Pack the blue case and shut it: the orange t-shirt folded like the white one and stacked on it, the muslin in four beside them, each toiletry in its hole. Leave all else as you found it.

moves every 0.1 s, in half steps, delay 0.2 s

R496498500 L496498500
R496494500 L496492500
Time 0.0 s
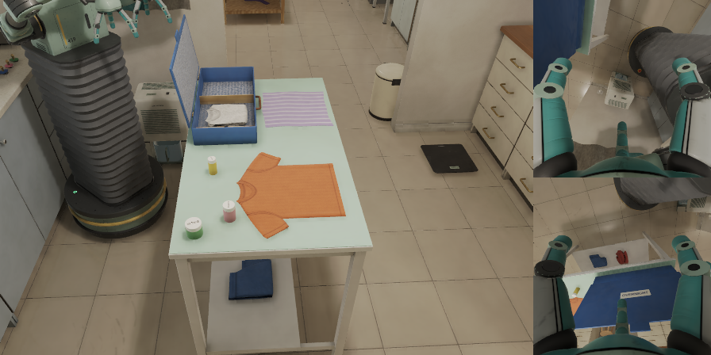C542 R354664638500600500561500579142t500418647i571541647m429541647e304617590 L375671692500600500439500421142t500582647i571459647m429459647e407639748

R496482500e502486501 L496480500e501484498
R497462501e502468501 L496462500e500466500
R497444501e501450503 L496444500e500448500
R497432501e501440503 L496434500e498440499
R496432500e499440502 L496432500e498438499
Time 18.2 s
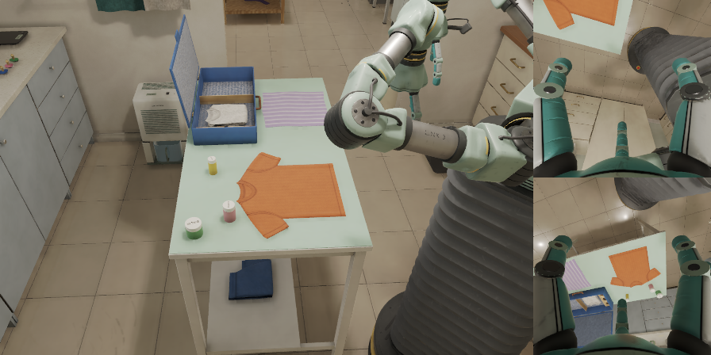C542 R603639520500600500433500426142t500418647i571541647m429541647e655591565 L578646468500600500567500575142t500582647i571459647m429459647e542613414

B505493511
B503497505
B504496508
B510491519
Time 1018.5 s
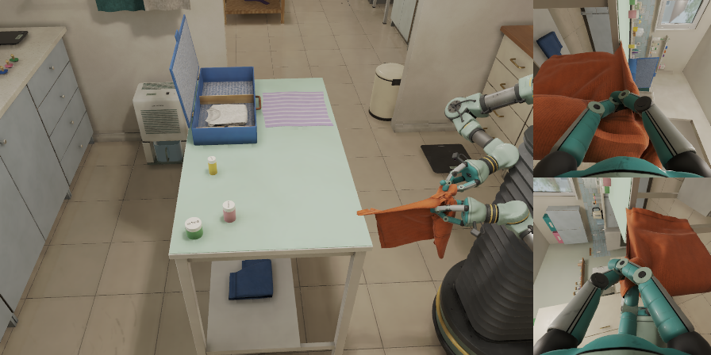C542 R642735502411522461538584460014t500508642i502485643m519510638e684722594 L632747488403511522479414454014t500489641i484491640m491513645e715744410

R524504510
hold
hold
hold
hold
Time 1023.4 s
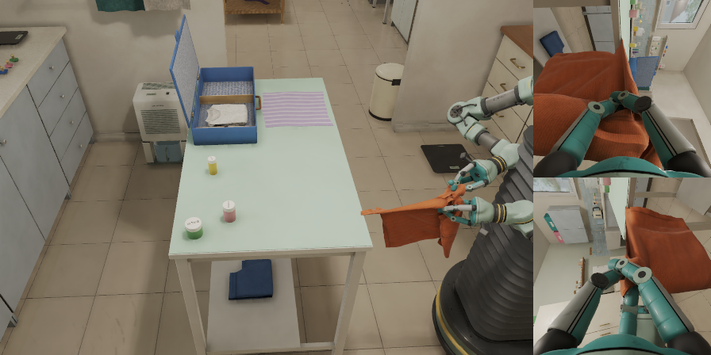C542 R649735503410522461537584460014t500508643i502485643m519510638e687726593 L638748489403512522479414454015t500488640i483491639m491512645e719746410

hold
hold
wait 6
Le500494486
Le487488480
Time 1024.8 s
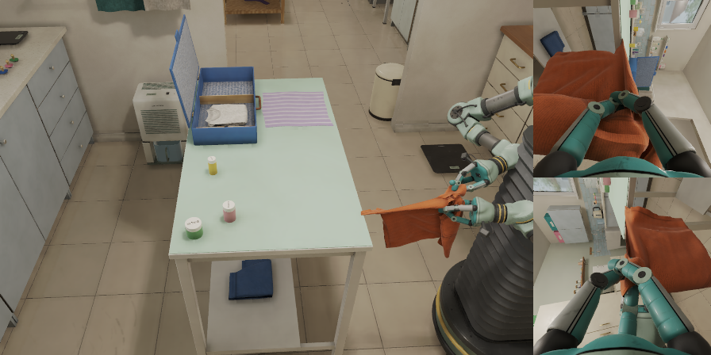C542 R650735503410522461537584460014t500508643i502485642m519509639e688727593 L638748489403512522479414454015t500488640i483491639m491512646e717745409

Li486527475m537504469
hold
hold
Lm537503470
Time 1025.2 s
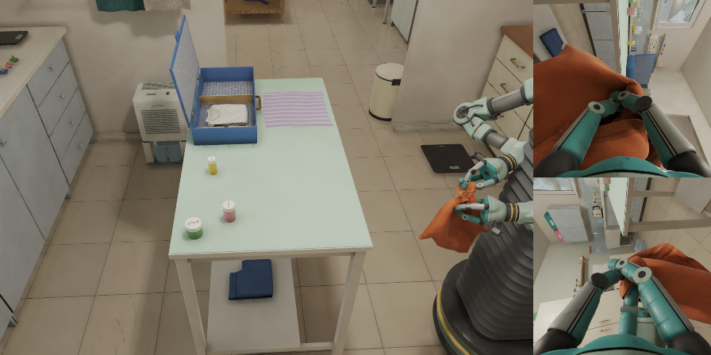C542 R657734503411522461538584461016t500509642i502484642m520509638e690728593 L647746489403510523480414453016t500488640i482492638m494515642e719745408

hold
hold
Rt500518483 Li487526476
hold
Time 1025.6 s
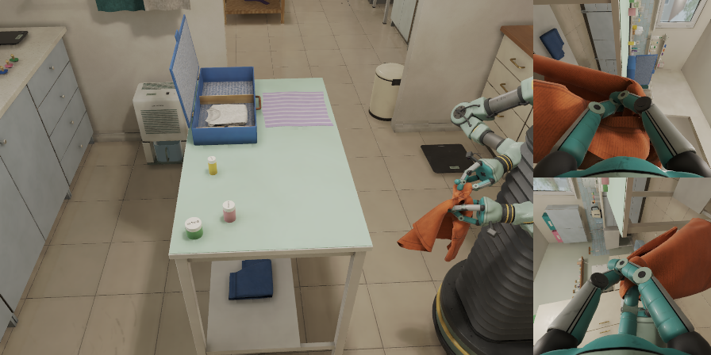C542 R654735503411523461538584461015t500509642i502484642m520509638e689727593 L644747489403511523480414453017t500487639i482492638m494515642e718745408

hold
hold
L496496491
hold
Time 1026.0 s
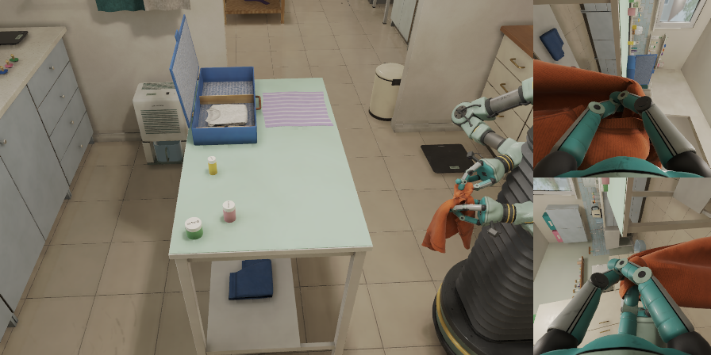C542 R655735503411523461538584461016t500509642i502484642m520509637e689727593 L645747489403510523480414453016t500488640i482492638m495515642e718745408

hold
hold
hold
hold
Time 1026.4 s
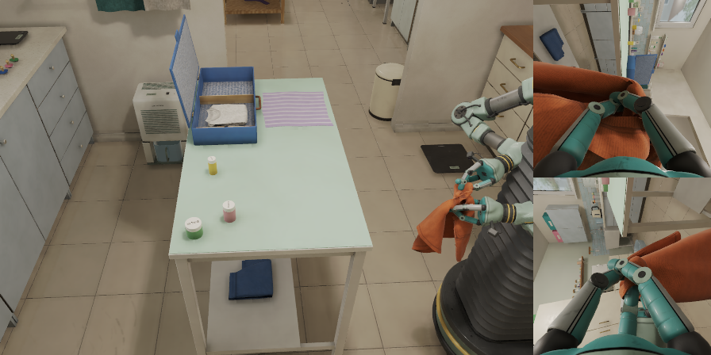C542 R655735503411523461538584461016t500509642i502484642m520509637e689727593 L645747489403510523480414453017t500487639i482492638m495515641e718745408

hold
hold
hold
hold
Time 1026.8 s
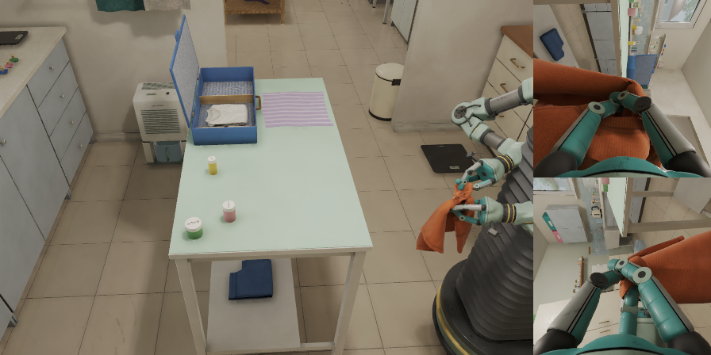C542 R655735503411523461538584461015t500509642i502484642m520509637e689727593 L645747489403510523480414453017t500487639i482492638m495515641e718745408

hold
hold
hold
Lt500486487
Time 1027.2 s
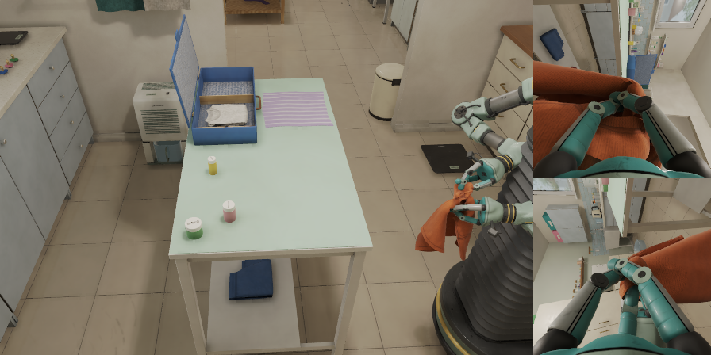C542 R655735503411523461538584461016t500509642i502484642m520509637e689727593 L645747489403510523480414453017t500487639i482492637m495516641e718745408

hold
hold
hold
hold
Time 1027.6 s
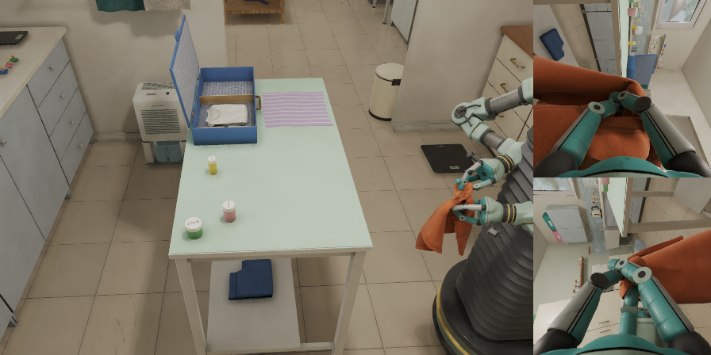C542 R655735503411523461538584461016t500509642i502484642m520509637e689727593 L645747489403510523480414453017t500487639i482492637m495515641e718745408

hold
hold
hold
Lt500485486
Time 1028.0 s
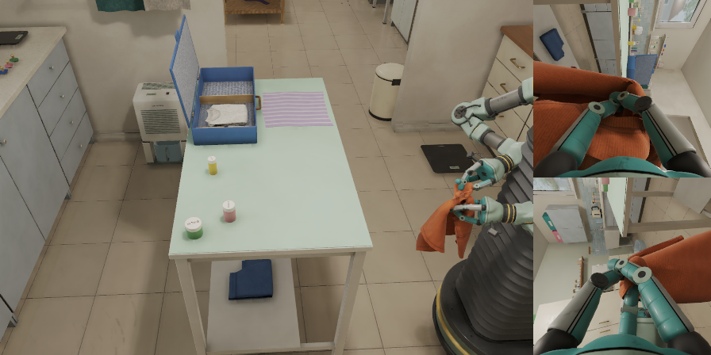C542 R655735503411523461538584461016t500509642i502484642m521509637e689727593 L645747489403510523480414453017t500487640i482492637m495516641e718745408

hold
Lt500486487m536502471
hold
hold
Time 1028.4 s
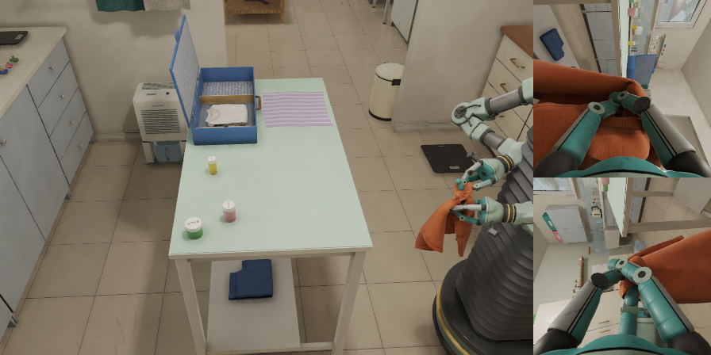C542 R655735503411523461538584461016t500509642i502484642m521509637e689727593 L645747489403510523480414453018t500486639i481492637m495516641e718745408

hold
hold
hold
Lt500486486
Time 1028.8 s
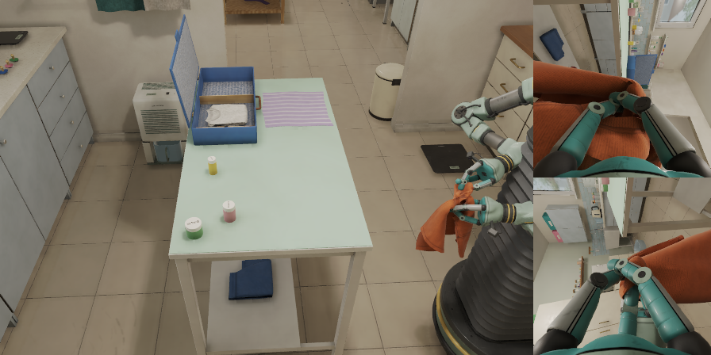C542 R655735503411523461538584461016t500509642i502484642m521509637e689727593 L645747489403510523480414453017t500487639i482492637m495516641e718745408

Lm536502472
hold
hold
Lt500487487
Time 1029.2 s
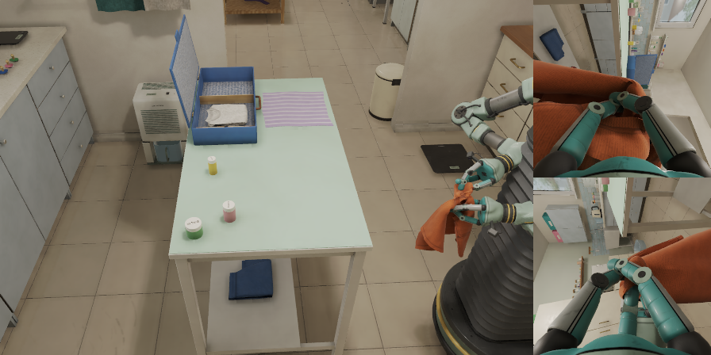C542 R655735503411523461538584461016t500509641i502484642m521509637e689727593 L645747489403510523480414453018t500487639i481492637m495516641e718745408

Lt500487488i486523477m534505471
Lt500499497i496517489m522499485
Lt500530510i525500508m491479505
L495496492t500563511i558479512m456461507
Rm512473476 Lt500575507i568475511m452452505
Rm510474478 L498498496t500552498i558478502m455459495
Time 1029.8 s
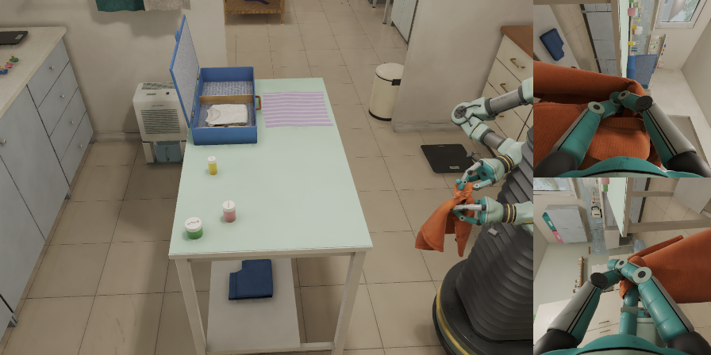C542 R655735503411523461538584461016t500509642i502484642m521509637e689727593 L645747489403510523480414453016t500490639i482492636m492516641e718745408

Rt500516485 L499498497500500500500t500521496i530490497m469471490
Lt500504499i512497498m480482491
Lt500499500
Rm509474480 Lt500501500m496498498
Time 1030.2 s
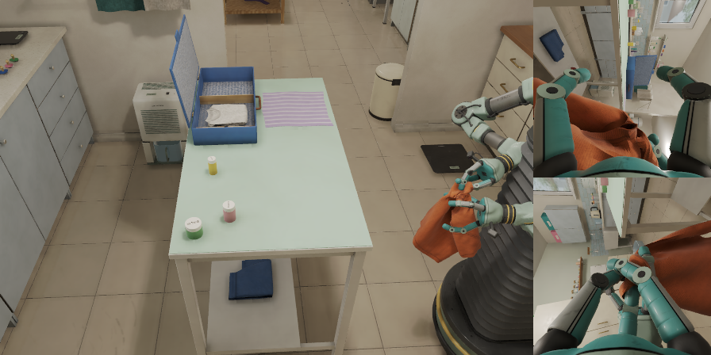C542 R655736504411524462539584462018t500510640i502483642m523507635e690728594 L644747488403510522480414453113t500563646i552469647m440463644e718744407

Lt500501500m502503501
Lm505506503
Lm508508505
Lm509509505
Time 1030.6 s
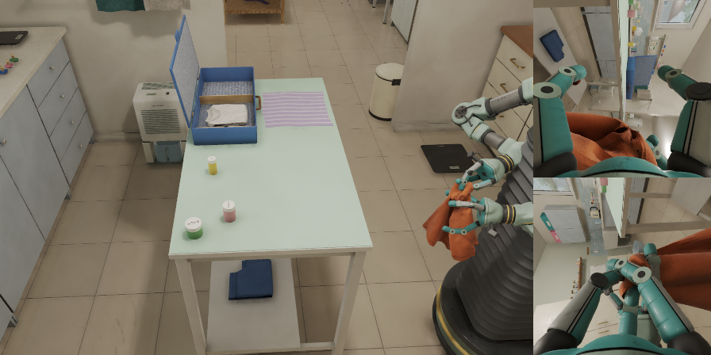C542 R655736504411524462539584462018t500510640i502483642m523508635e690728594 L644747488403510522480414453123t500563647i555468647m432455640e718744407

Rt500517485 Lm509509504
Lm508508503
Lm506506502
Lm505504502
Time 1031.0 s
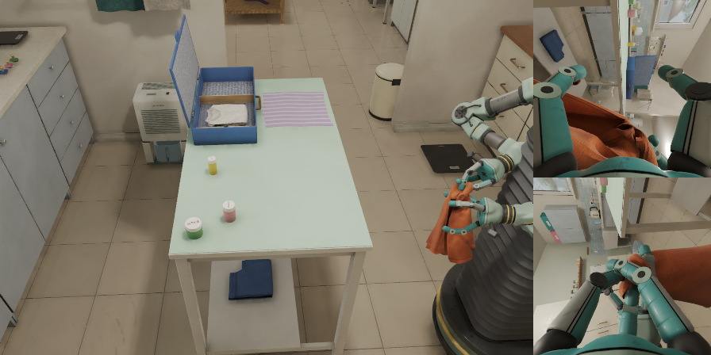C542 R655736504411524462539584462018t500510641i502483641m523507635e690728594 L644747488403510522480414453115t500563647i555468647m441465645e718744407

Lm503503501
Lm502502501
hold
L500498500
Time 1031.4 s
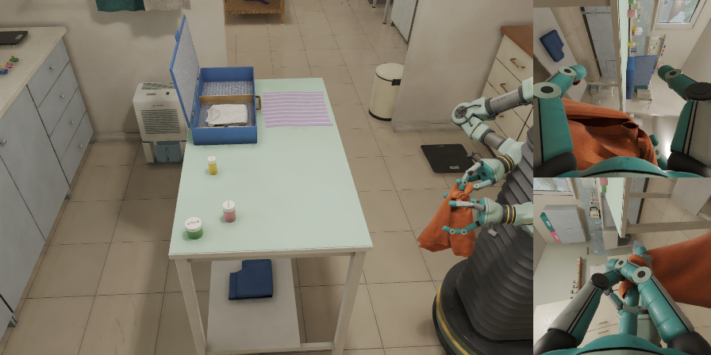C542 R655736504411524462539584462019t500510640i502483642m523508635e690728594 L644747488403510522480414453109t500563647i555468647m447470647e718744407

hold
R500498500 L497498501m499500500
hold
Lm499499500
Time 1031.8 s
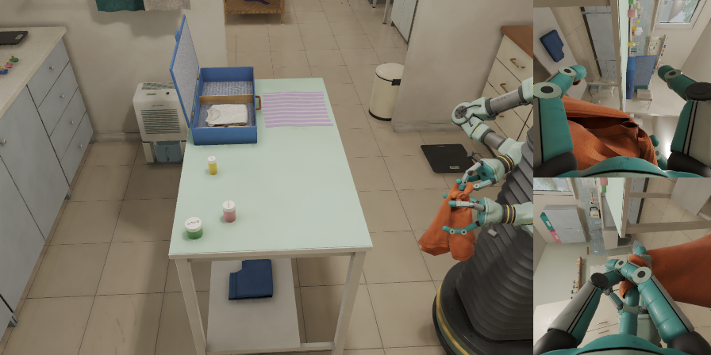C542 R655736504411524462539584462019t500510641i502483641m523508635e690728594 L644747488403510522480414453109t500563647i555468647m447470647e718744407

R500496500 L498496499m499499499
R498496499
R498496499 L498496499
R498498499 L498498499
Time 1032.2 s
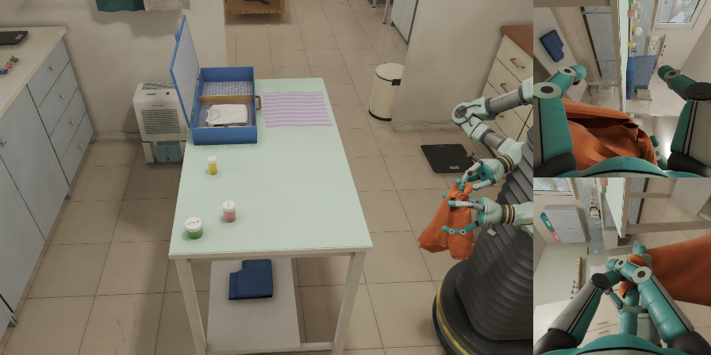C542 R655736504411524462539584462019t500511640i502483641m523508635e690727594 L643747488403510522480414453110t500563647i555468647m446469647e717744407

R498498499
R496496500 L498498499
R496496500
R493496500 L497496501
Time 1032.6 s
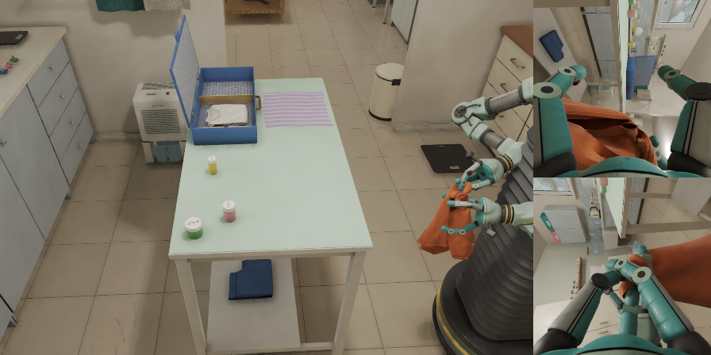C542 R654736504411524462539584462019t500511640i502483641m523508635e689727594 L643747488403510522480414453110t500563647i555468647m446469646e717744407

R493500500
R491500499 L497496501
R491498499 L498498499
R491496499 L498498499
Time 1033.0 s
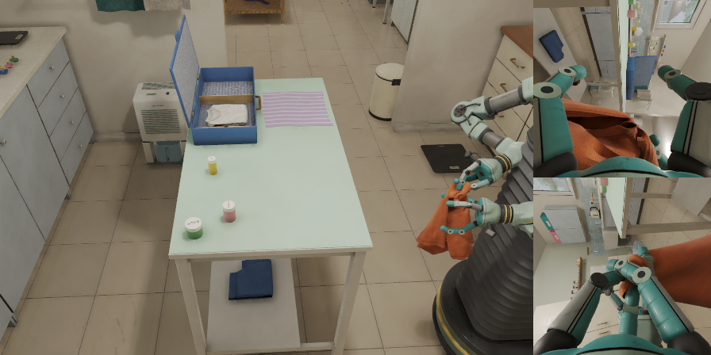C542 R653736504411524462539584462019t500510640i501483641m523508635e689726594 L642747488403510522480414453110t500563647i555468647m446469646e717744407

R491494499 L498498499
R489494498
R485492498 L498496499500502500500
R478486498e477478502 L499496497
